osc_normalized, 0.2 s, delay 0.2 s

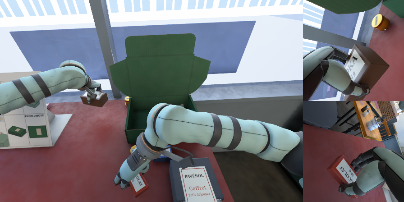R 365 97 888, 14 12 -98, -66 75 0, 36, tips 13 11 105, 18 59 106, 3 59 105. L 677 358 912, 6 33 -94, -99 16 -1, 59, tips 13 -6 105, 17 -81 107, 3 -75 106. Base. Head 8 24. Camera 218 15 1276, 77 13 -62, 13 -99 -3

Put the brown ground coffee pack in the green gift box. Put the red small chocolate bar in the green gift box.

[0.063, -0.053, 0.060, 0.006, 0.003, -0.071, 0.48, 0.000, 0.000, 0.000, 0.000, 0.000, 0.000, 0.000, 0.000, 0.000, -0.053, -0.078, 0.041, 0.001, 0.009, -0.179, -0.09, 0.000, 0.000, 0.000, 0.000, 0.000, 0.000, 0.000, 0.000, 0.000, 0.000, 0.000, 0.000, 0.000, 0.000]
